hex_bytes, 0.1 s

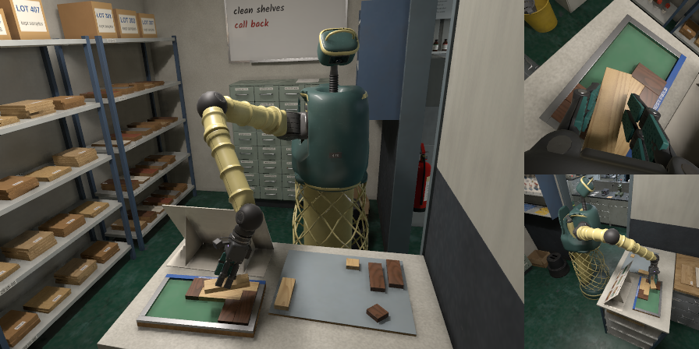R -165 725 950, -43 90 -8, -17 0 98, 48. Base. Camera 860, -2 36 93, 100 5 0

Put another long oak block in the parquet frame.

8F67F88AA771804921A7D800800800
